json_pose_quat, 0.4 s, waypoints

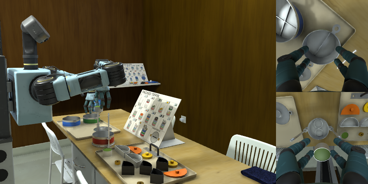R 415 7 231, 0 -1 -100, -7 -100 1, 56, tips 19 -36 131, 19 36 131, -19 29 132, -19 -29 132. L 537 464 93, 0 0 -100, 84 55 0, 66, tips 18 41 131, 19 -40 131, -19 -41 131, -19 41 131. Base. Camera -167 -1255 524, 54 83 -16, 84 -54 1
{"right": {"position": [0.415, 0.007, 0.231], "rotation": [0.006, 0.999, -0.034, -0.002], "gripper": 0.056, "thumb": [0.019, -0.036, 0.131], "index": [0.019, 0.036, 0.131], "middle": [-0.019, 0.029, 0.132], "ring": [-0.019, -0.029, 0.132]}, "left": {"position": [0.537, 0.464, 0.093], "rotation": [0.002, -0.476, -0.879, 0.001], "gripper": 0.066, "thumb": [0.018, 0.041, 0.131], "index": [0.019, -0.040, 0.131], "middle": [-0.019, -0.041, 0.131], "ring": [-0.019, 0.041, 0.131]}, "base": [0.000, 0.000, 0.000]}

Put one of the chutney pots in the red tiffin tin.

{"right": {"position": [0.420, 0.026, 0.137], "rotation": [0.002, 1.000, -0.014, 0.002], "gripper": 0.057, "index": [0.019, 0.037, 0.131], "middle": [-0.019, 0.020, 0.131], "ring": [-0.019, -0.019, 0.131]}, "left": {"thumb": [0.018, 0.042, 0.131], "index": [0.019, -0.041, 0.131]}}
